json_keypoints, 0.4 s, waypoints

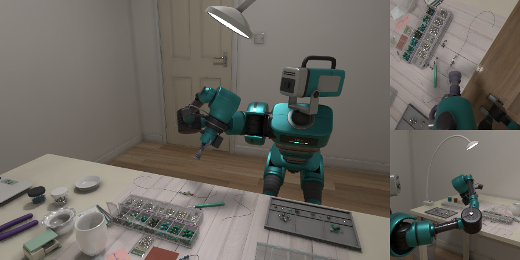R 562 -279 104, 40 -37 -84, -74 -67 -6, 40. Camera 1185 -25 428, -87 -36 -33, -37 93 -2
{"arm": {"points": [514.5, -234.9, 205.2, 584.3, -258.9, 105.9, 540.0, -299.2, 102.6]}}

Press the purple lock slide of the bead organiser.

{"arm": {"points": [625.4, -178.3, 143.2, 664.5, -263.2, 62.2, 605.0, -270.5, 63.4]}}
